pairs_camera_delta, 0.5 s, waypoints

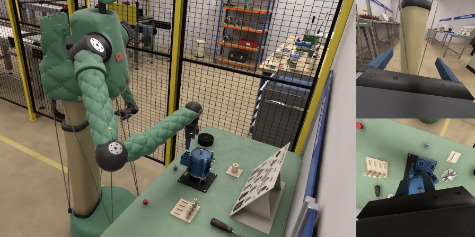R 49 140 1466, -12 88 46, 0 -47 88, 31. L -477 -7 2138, -51 34 -79, -86 -20 47, 110. Base. Camera 1036, 7 -88 -47

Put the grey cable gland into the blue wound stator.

R: position x=-18 y=-7 z=+18 rotation rx=+2.4 ry=-41.4 rz=-18.9 grip=+7 | L: position x=+0 y=+0 z=+0 | base forward=+0 left=+0 turn_left=+0.0
